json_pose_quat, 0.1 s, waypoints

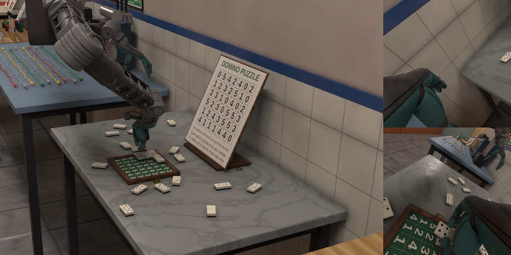R 268 -281 47, -2 -1 -100, -17 98 -1, 11, tips 18 28 107, 18 64 108, 7 45 63, -10 43 56. L 295 352 155, 0 0 -100, -100 0 0, 96, tips 15 12 123, 21 -106 124, 4 -106 125, -13 -107 122. Camera 166 -2021 755, 15 93 -34, 99 -15 2
{"right": {"position": [0.268, -0.281, 0.047], "rotation": [0.009, 0.087, -0.996, 0.006], "gripper": 0.011, "thumb": [0.018, 0.028, 0.107], "index": [0.018, 0.064, 0.108], "middle": [0.007, 0.045, 0.063], "ring": [-0.010, 0.043, 0.056]}, "left": {"position": [0.295, 0.352, 0.155], "rotation": [0.000, 0.707, -0.707, 0.001], "gripper": 0.096, "thumb": [0.015, 0.012, 0.123], "index": [0.021, -0.106, 0.124], "middle": [0.004, -0.106, 0.125], "ring": [-0.013, -0.107, 0.122]}}

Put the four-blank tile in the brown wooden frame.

{"right": {"position": [0.294, -0.305, 0.047], "rotation": [0.004, -0.155, -0.988, 0.003], "gripper": 0.000, "thumb": [0.018, 0.034, 0.104], "index": [0.019, 0.058, 0.105], "ring": [-0.010, 0.042, 0.056]}, "left": {"rotation": [0.000, 0.707, -0.707, 0.000]}}
